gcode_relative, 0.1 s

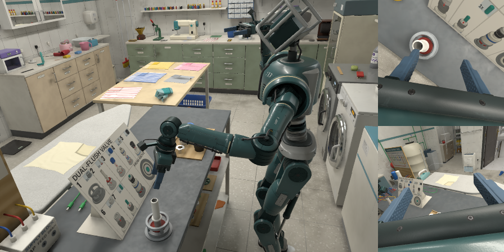R 339 -267 572, 84 55 -7, 55 -84 3, 110. L 485 574 205, 31 16 -94, 46 -89 0, 75. Base. Camera 125 1288 817, 26 -85 -46, -96 -27 -6

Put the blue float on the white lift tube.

T2 G91 G1 X2.7 Y-23.2 Z-1.2 A0.0 B0.1 C-2.2 S77.8
